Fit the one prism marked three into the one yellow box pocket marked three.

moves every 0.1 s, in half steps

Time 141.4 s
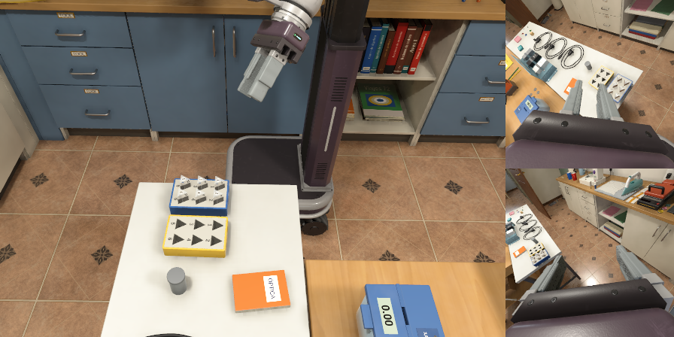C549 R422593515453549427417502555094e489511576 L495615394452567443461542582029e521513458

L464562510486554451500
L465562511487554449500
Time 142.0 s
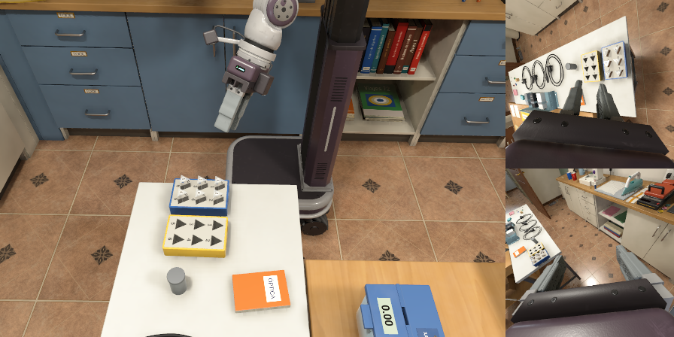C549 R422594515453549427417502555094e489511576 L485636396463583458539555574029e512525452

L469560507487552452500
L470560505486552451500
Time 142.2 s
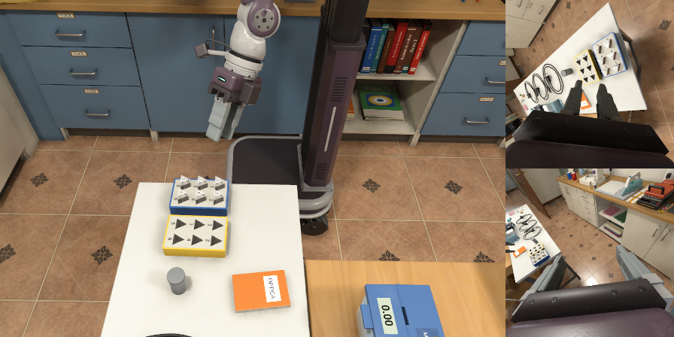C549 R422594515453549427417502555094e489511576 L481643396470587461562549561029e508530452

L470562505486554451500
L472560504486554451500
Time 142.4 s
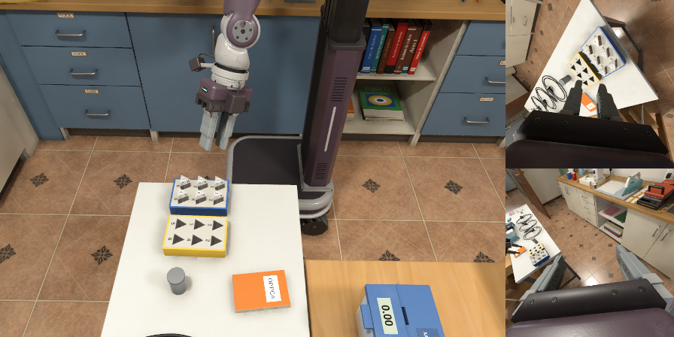C549 R422594515453549427417502555094e489511576 L478649396478590462581539545029e504536453

L472560504486554451500
L475558504487552452500
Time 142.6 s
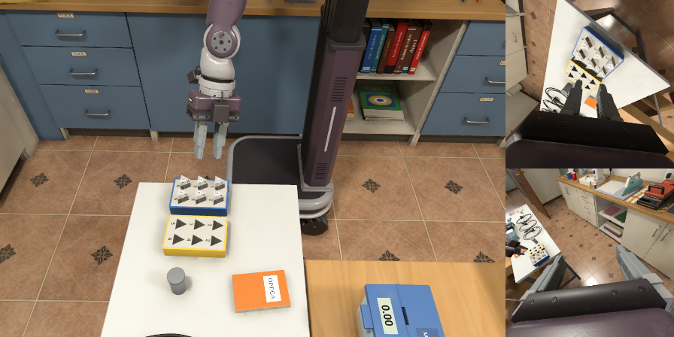C549 R422594515453549427417502555094e489511576 L475656397487591461594524525029e499543453

Re499500499 L479558502486550454500e458560499
L484548502487542461500
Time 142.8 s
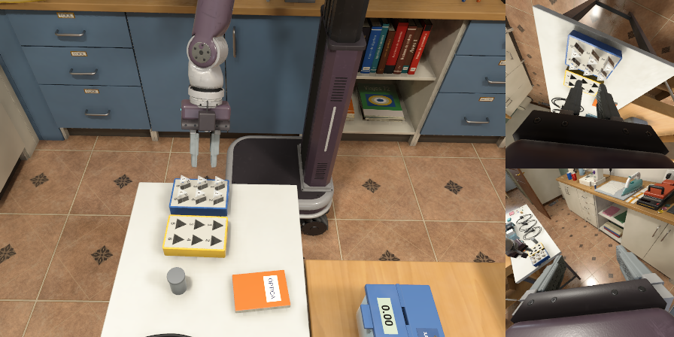C549 R422594515453549427417502555094e489511576 L473663397495591458599509507029e495549453

L489532500491530475500
L496514502495516487500
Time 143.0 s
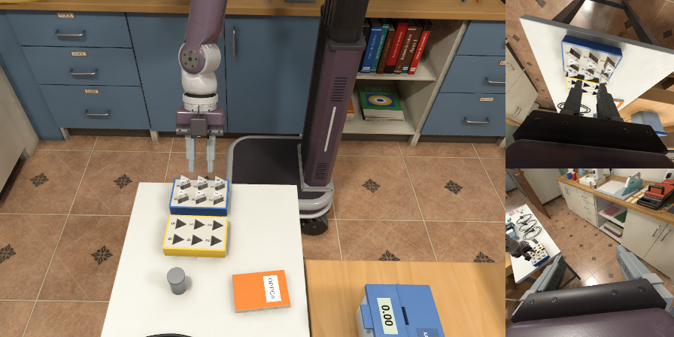C549 R422594515453549427417502555094e489511576 L472666397498590456600501497029e492553453

L501506501
L501500501499500499500e494498492
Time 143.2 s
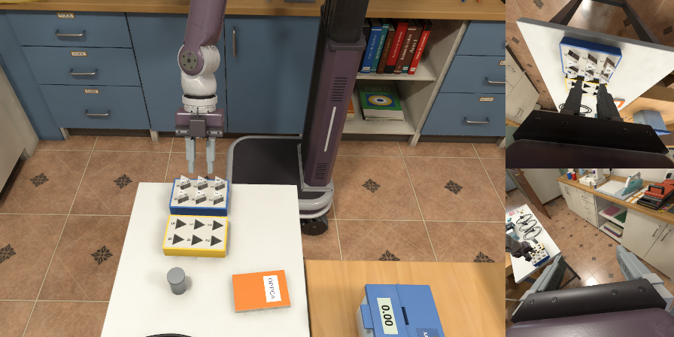C549 R422594515453549427417502555094e488511576 L472666397498590456600500496029e492554453

hold
hold
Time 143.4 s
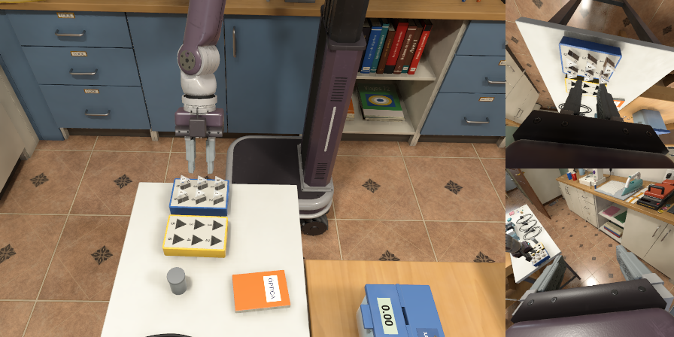C549 R422594515453549427417502555094e488511576 L472666397499590456600500496029e491554452

hold
hold
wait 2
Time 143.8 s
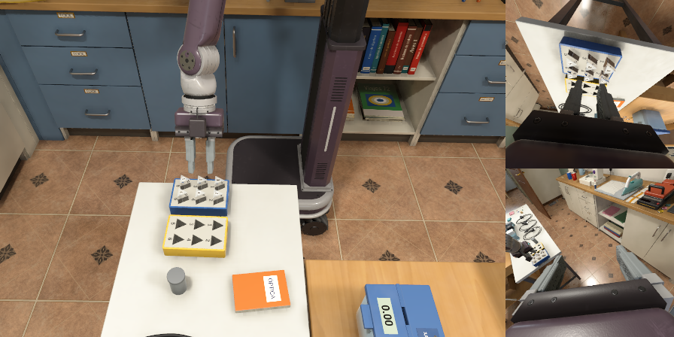C549 R422594515453549427417502555094e488511576 L472666397499590456600500496029e491554452

hold
L503496503
hold
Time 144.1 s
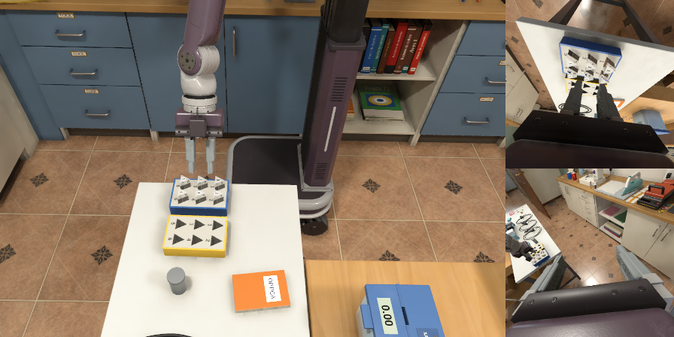C549 R422594515453549427417502555094e488511576 L472666397499590456600500496029e491554452

hold
L501500501
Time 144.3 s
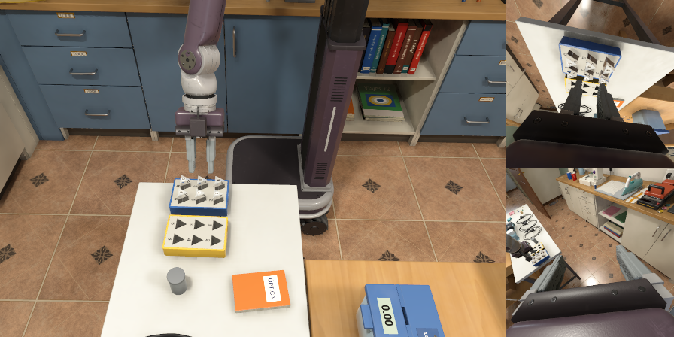C549 R422594515453549427417502555094e488511576 L472666397499590456600500496029e491553452

L500516503500502500500
L497532503e494526489
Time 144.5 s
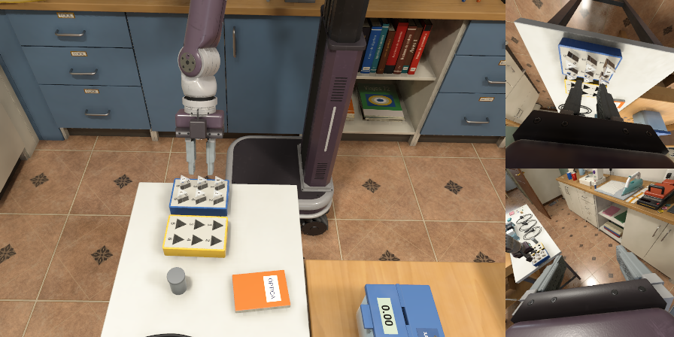C549 R422594515453549427417502555094e488511576 L472668397499590456600500496029e491555452

L497540503501502501500
L499538501
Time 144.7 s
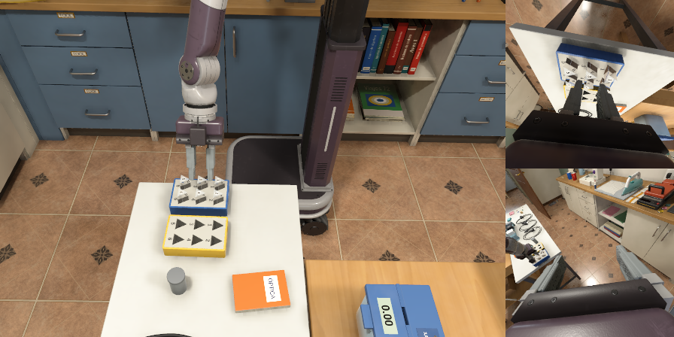C549 R422594515453549427417502555094e488511576 L472673397498590456600500495029e490558450

L500534503
L500530503
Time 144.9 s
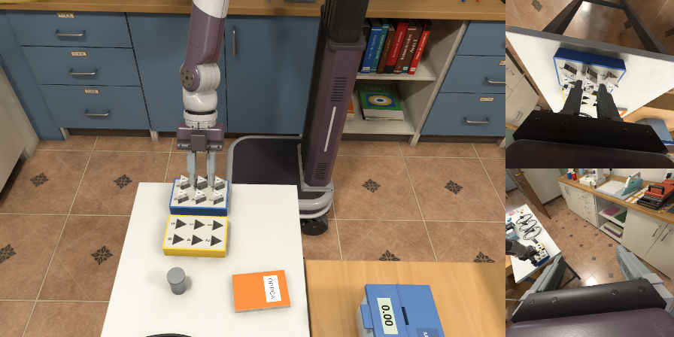C549 R422594515453549427417502555094e488511576 L472677397498590456600500495029e490562450

L501524501
L501516501
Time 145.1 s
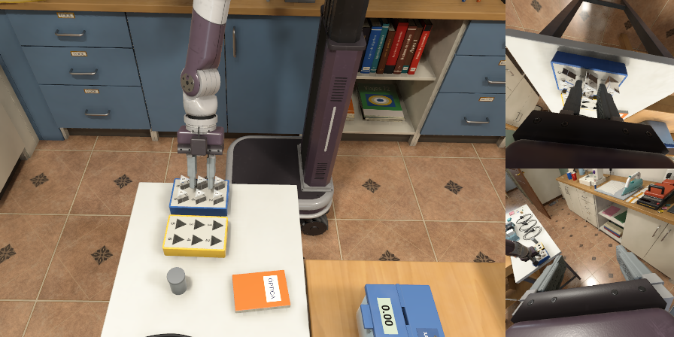C549 R422594515453549427417502555094e488511576 L472679397498590456600500495029e490565450

L501508501
hold
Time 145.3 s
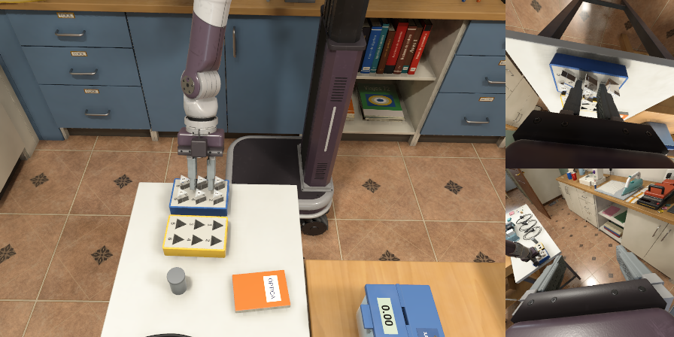C549 R422594515453549427417502555094e488511576 L472680397498590456600500495029e490566450

hold
hold
L501498501500500500481
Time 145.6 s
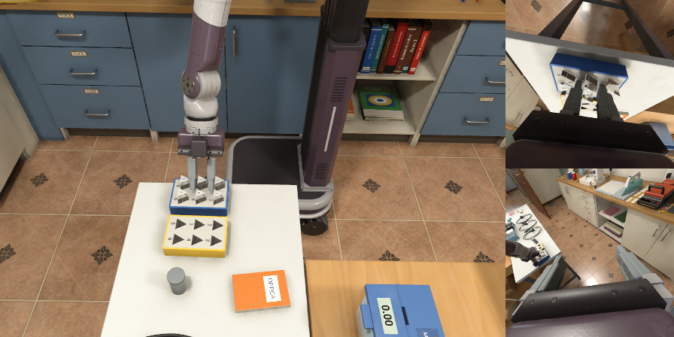C549 R422594515453549427417502555094e488511576 L472680397498590456600500495029e490566450

hold
hold
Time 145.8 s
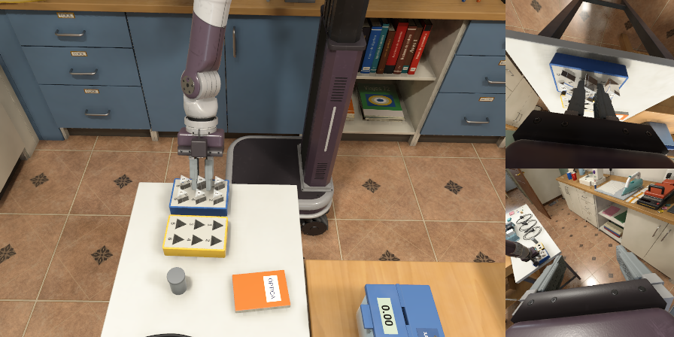C549 R422594515453549427417502555094e488511576 L472680397498590456600500495020e490566449

hold
L502492504
L502482504
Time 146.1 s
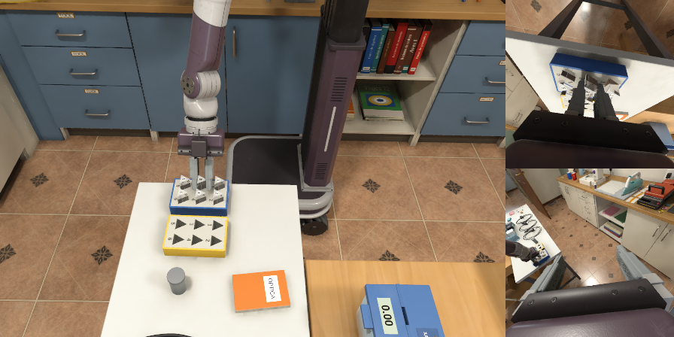C549 R422594515453549427417502555094e488511576 L472680397498590456600500495020e490566450

L501466501
L501454501
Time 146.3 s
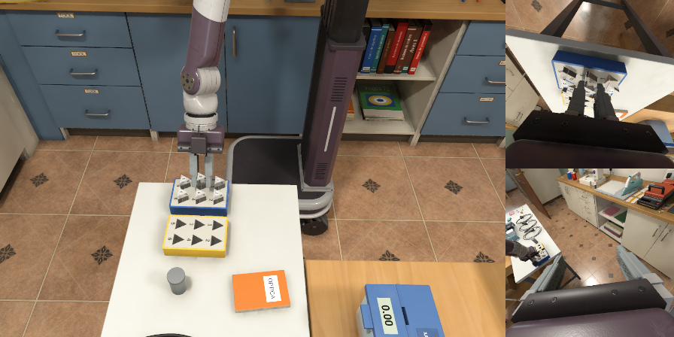C549 R422594515453549427417502555094e488511576 L472677397498590456600500495020e490563450

L503446500
L503440497
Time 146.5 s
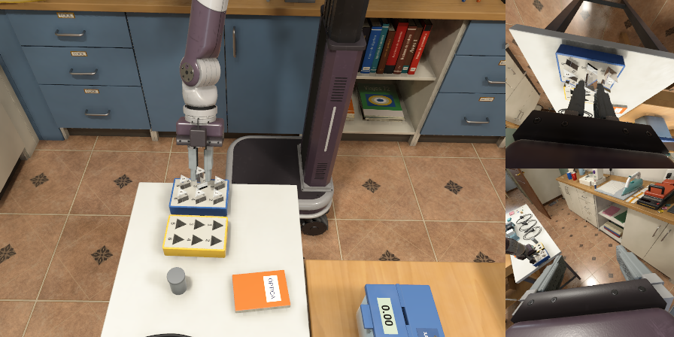C549 R422594515453549427417502555094e488511576 L472671397498590456600500495020e490558450

L502446474500500500500
L502462439499502499500
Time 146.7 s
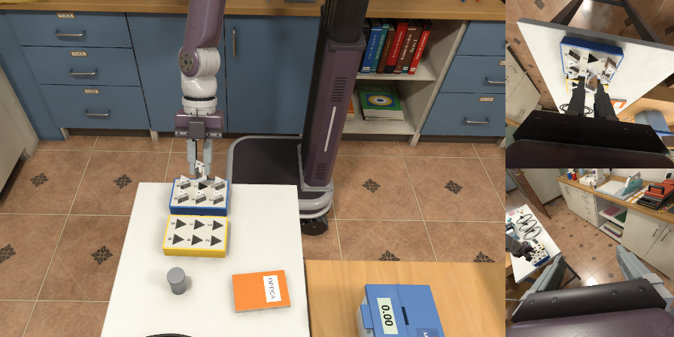C549 R422594515453549427417502555094e488511576 L472666395497590456600501495020e490552449

L501480411
L499494398
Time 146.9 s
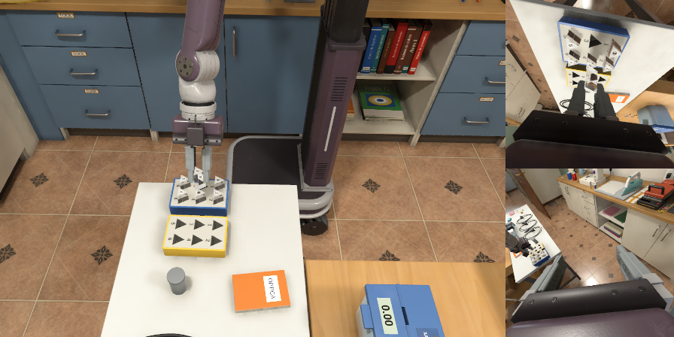C549 R422594515453549427417502555094e488511576 L472664386498590456600500494020e489551442

L501508411
L502524439
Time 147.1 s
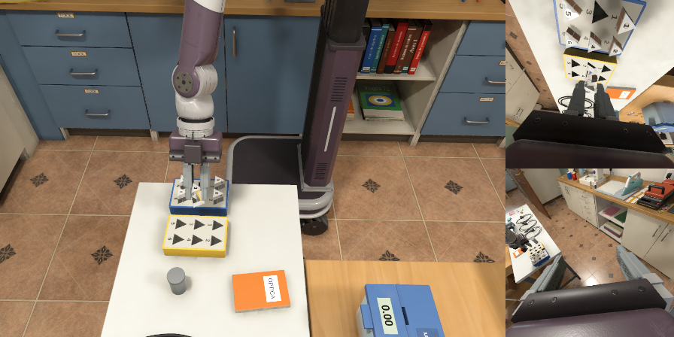C549 R422594515453549427417502555094e488511576 L471665376498590457600500494020e488553433

L502530466
L500526486496502502500
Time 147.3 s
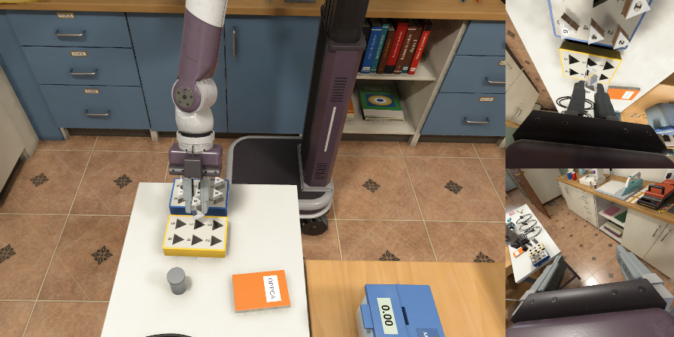C549 R422594515453549427417502555094e488511576 L472669371498590456600500494020e488557430

L500518497
L501510501
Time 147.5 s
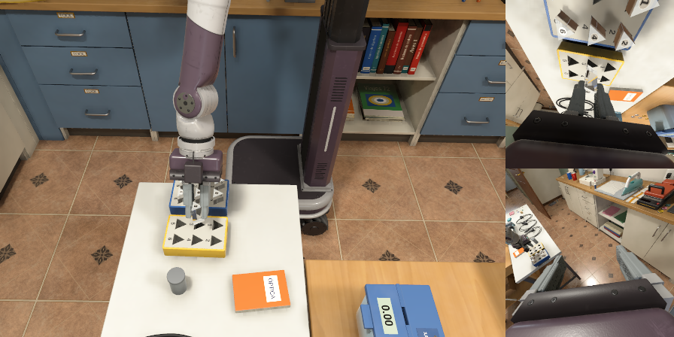C549 R422594515453549427417502555094e488511576 L471671371497589455600500494020e488560430

L501504501500500500500
hold
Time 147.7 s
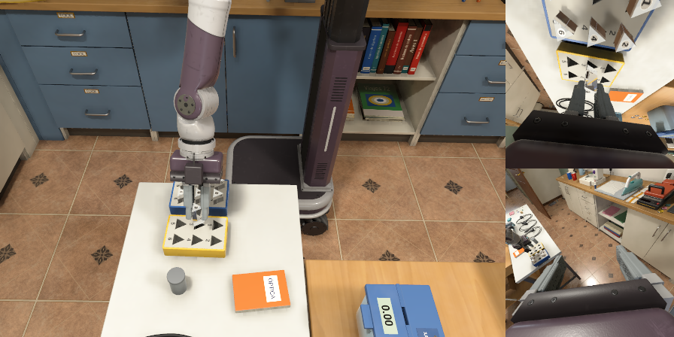C549 R422594515453549427417502555094e488511576 L472672371497589455600500494020e488561430

L500500503
hold
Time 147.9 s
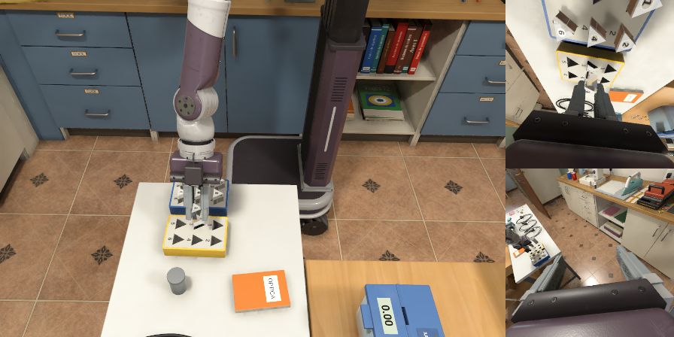C549 R422594515453549427417502555094e488511576 L471672371497589455600500494020e488561430

hold
hold
L501500501
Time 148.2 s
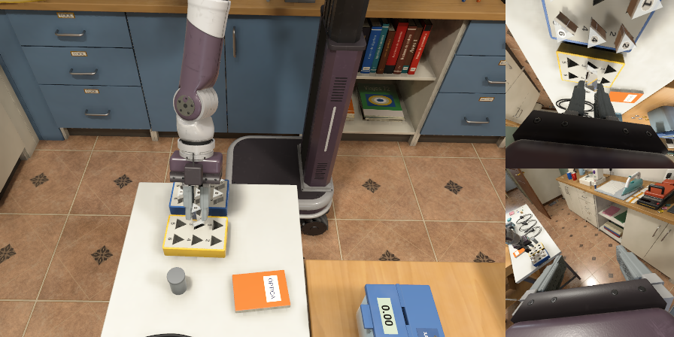C549 R422594515453549427417502555094e488511576 L471672371497589455600500494020e488561430

L501504501503500500500
L501506501
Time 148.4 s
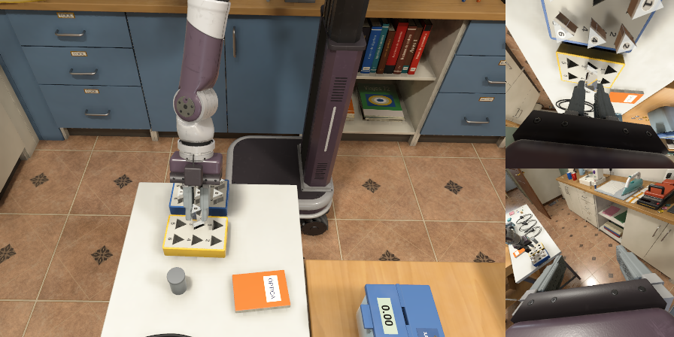C549 R422594515453549427417502555094e488511576 L471673371497590456600500493020e488561429

L501506501
L501508501
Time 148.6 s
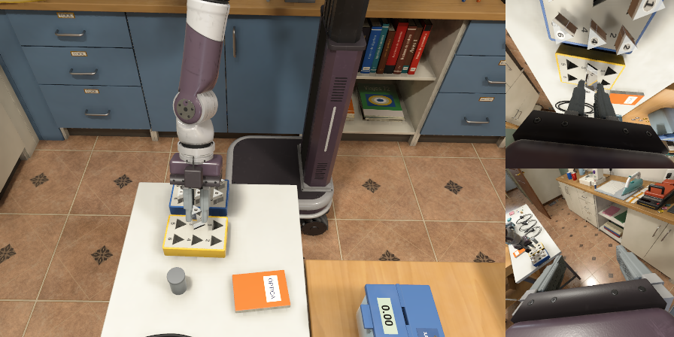C549 R422594515453549427417502555094e488511576 L471674371497590457600500494020e488562429

L500506503
L502508504
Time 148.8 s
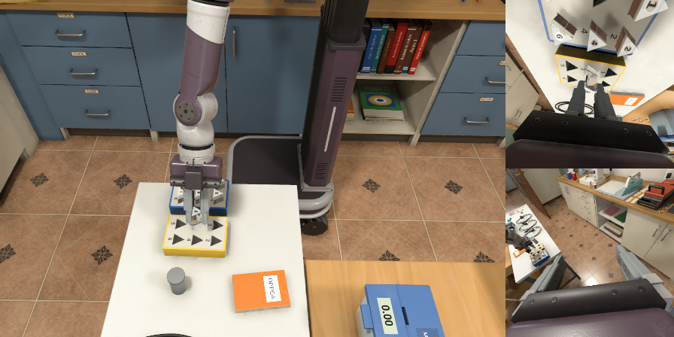C549 R422594515453549427417502555094e488511576 L471675371497590456600500494020e488563429

L503508503
L501510501
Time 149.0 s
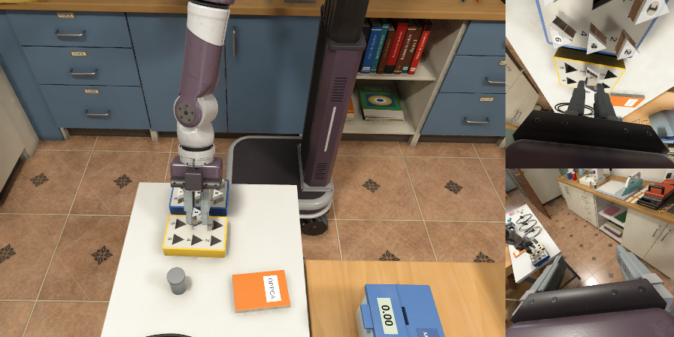C549 R422594515453549427417502555094e488511576 L471676371497590457600500494020e488564429

L501508501
L500510503
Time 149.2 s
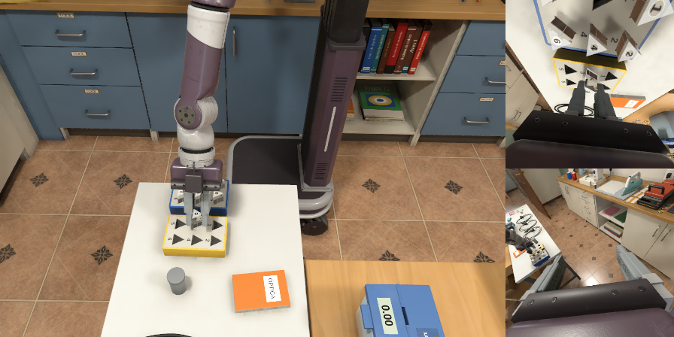C549 R422594515453549427417502555094e488511576 L471677371497590457600500494020e488565429

L501508501
L501508501
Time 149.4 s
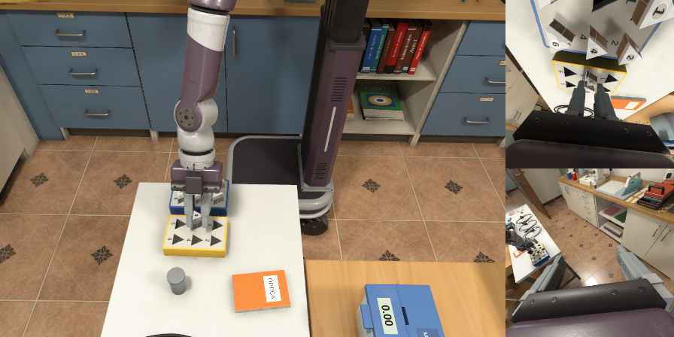C549 R422594515453549427417502555094e488511576 L471678371497590457600500494020e488566429

L501508501
L501508501
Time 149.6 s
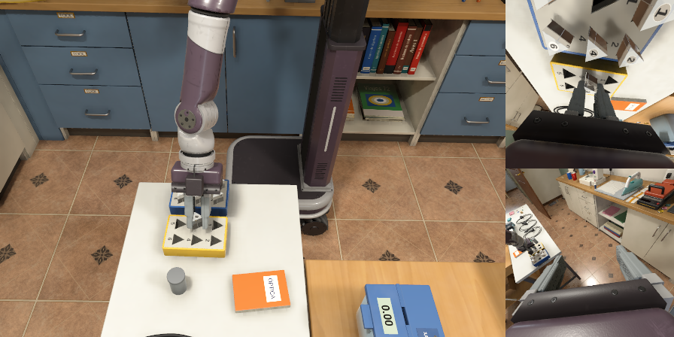C549 R422594515453549427417502555094e488511576 L471680371497590457600500494020e488568429

L501506501
hold
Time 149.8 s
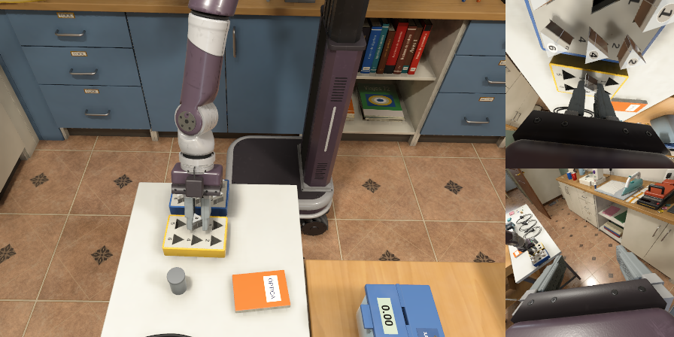C549 R422594515453549427417502555094e488511576 L471680371497590456600500494020e488569429

hold
L503498503500500500525
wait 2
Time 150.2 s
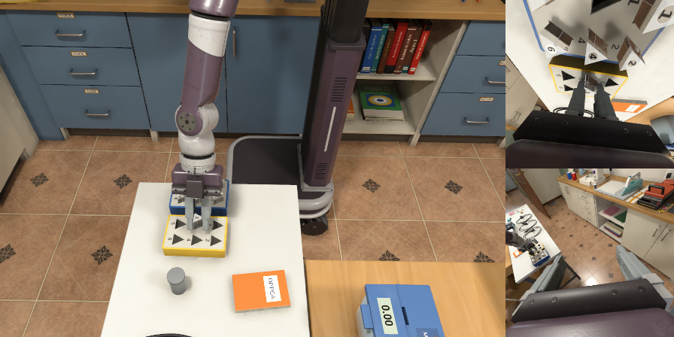C549 R422594515453549427417502555094e488511576 L471681371497590457600500494020e488569429

hold
L500498503
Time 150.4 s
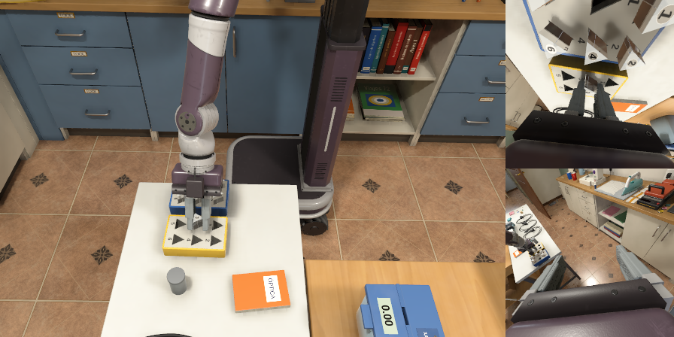C549 R422594515453549427417502555094e488511576 L471681371497590457600500494031e488569429

hold
hold
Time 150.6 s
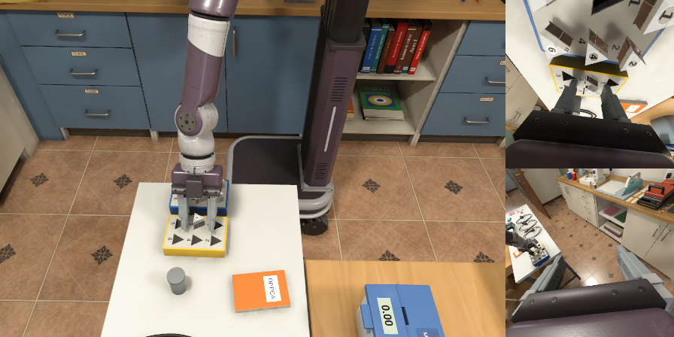C549 R422594515453549427417502555094e488511576 L471681371497590457600500494045e488569429

L501486501
L503470503
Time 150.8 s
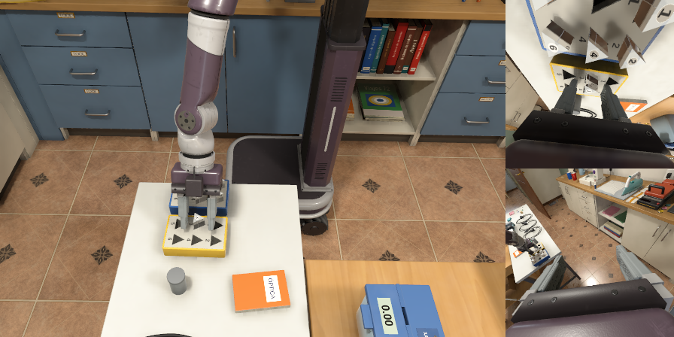C549 R422594515453549427417502555094e488511576 L471679371497590457600500494045e488568429

L503452506
L503436511
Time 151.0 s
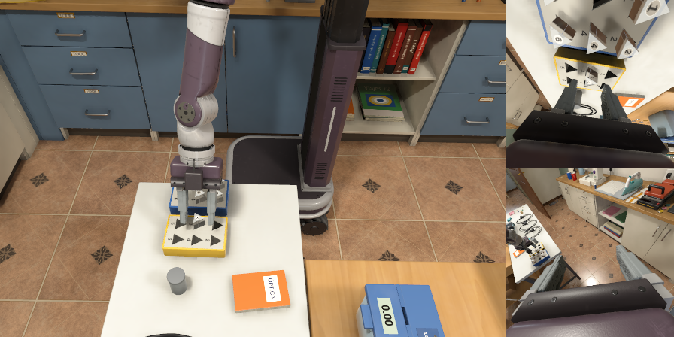C549 R422594515453549427417502555094e488511576 L471674371497590456600500494045e488563429

L502422524
L504414537
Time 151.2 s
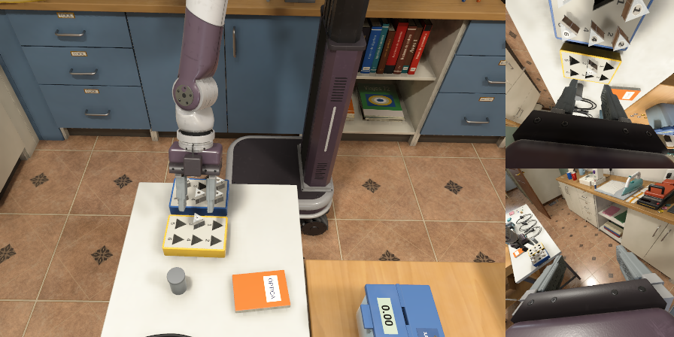C549 R422594515453549427417502555094e488511576 L471665374497590456600500493045e488556431

L504424539
L505442532
